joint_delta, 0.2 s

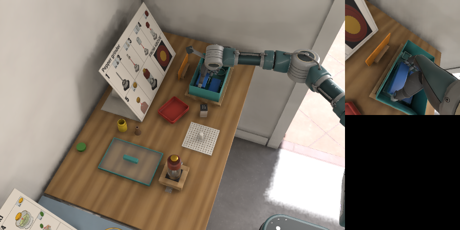R joints 80 50 -82 60 59 -84 106, 657 -439 51, 16 23 -96, 1 -97 -23, 96, tips 15 -12 123, 21 104 125, 5 103 125, -12 98 122, -28 98 106. Torso joints 602. Base. Camera 465 539 1205, 18 -54 -82, -95 -32 0

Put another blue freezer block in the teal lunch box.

R493496500501497505507490t499521502i499475504m500484500r500500500l500500500 B500500500
